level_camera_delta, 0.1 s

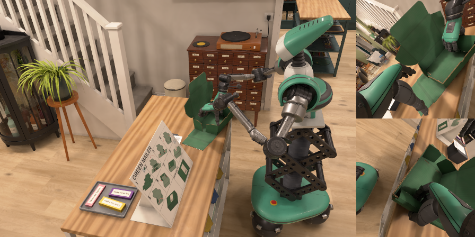R 232 1050 1663, 15 96 23, -52 27 -81, 37, tips 15 24 124, 21 75 125, 4 76 125, -13 74 121, -27 73 109. L 126 928 1394, -5 99 9, 62 10 -77, 96, tips 15 9 124, 21 -101 126, 4 -103 125, -12 -103 121, -28 -102 104. Base. Camera 1884, -4 55 84, 100 6 0

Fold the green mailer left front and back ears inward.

R497503508502494498485t501518496i500489499m500493499r500497500l500500500 L497482494512493489479t500489501i500508499m500511500r500513500l500507503 B500500500
